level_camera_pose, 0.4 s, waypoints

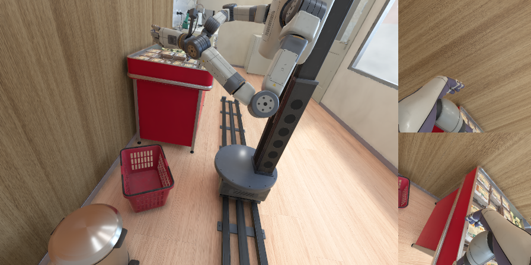R 16 257 1238, 19 97 16, -93 13 35, 96, tips 15 -12 123, 21 106 124, 4 106 125, -13 107 122, -28 104 102. L -130 76 904, -20 -14 97, 98 -10 19, 96, tips 15 12 123, 21 -106 124, 4 -106 125, -13 -107 122, -28 -104 102. Base. Camera 1124, 7 55 83, 99 -13 0
R504564559519597516407513535096t500500500i500500500m500500500r500500500l500500500 L467519476480486597598490519096t500500500i500500500m500500500r500500500l500500500 B500500500

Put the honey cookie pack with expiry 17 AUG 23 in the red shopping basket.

R504560571515594530410500544096
